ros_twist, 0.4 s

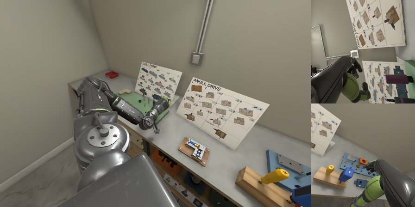R 457 -192 314, 0 0 -100, 100 0 0, 96, tips 15 -12 123, 21 106 124, 4 106 125, -13 107 122, -28 104 102. L 421 499 156, 52 83 -21, -81 40 -43, 19, tips 17 -23 106, 17 -70 108, 7 -44 74, -10 -40 66, -21 -39 60. Base. Head 55 40. Camera 71 70 596, 44 63 -64, 82 -57 0

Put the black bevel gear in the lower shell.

right_twist: {linear: {x: -0.001, y: 0.002, z: 0.001}, angular: {x: 0.00, y: 0.00, z: 0.00}}
right_gripper: {position: 0.096}
right_thumb: {thumb_x: 0.000, thumb_y: 0.000, thumb_z: 0.000}
right_index: {index_x: 0.000, index_y: 0.000, index_z: 0.000}
right_middle: {middle_x: 0.000, middle_y: 0.000, middle_z: 0.000}
right_ring: {ring_x: 0.000, ring_y: 0.000, ring_z: 0.000}
right_little: {little_x: 0.000, little_y: 0.000, little_z: 0.000}
left_twist: {linear: {x: -0.049, y: 0.249, z: -0.068}, angular: {x: 0.01, y: 0.04, z: -0.58}}
left_gripper: {position: 0.019}
left_thumb: {thumb_x: 0.000, thumb_y: 0.000, thumb_z: 0.000}
left_index: {index_x: 0.000, index_y: 0.000, index_z: 0.000}
left_middle: {middle_x: 0.000, middle_y: 0.000, middle_z: 0.000}
left_ring: {ring_x: 0.000, ring_y: 0.000, ring_z: 0.000}
left_little: {little_x: 0.000, little_y: 0.000, little_z: 0.000}
cmd_vel: {linear: {x: 0.000, y: 0.000}, angular: {z: 0.000}}
head: {pan: 0.00, tilt: 0.00}
